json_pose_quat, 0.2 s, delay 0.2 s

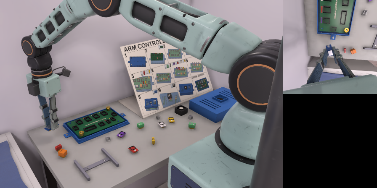R 651 216 72, 2 0 -100, -94 -33 -1, 21. Base. Camera -210 448 598, 72 -52 -45, -59 -81 -1
{"arm": {"position": [0.651, 0.216, 0.072], "rotation": [0.004, -0.817, 0.577, -0.008], "gripper": 0.021}, "base": [0.000, 0.000, 0.000]}

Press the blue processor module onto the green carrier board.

{"arm": {"position": [0.641, 0.186, 0.074], "rotation": [0.002, -0.960, 0.281, -0.008], "gripper": 0.000}}
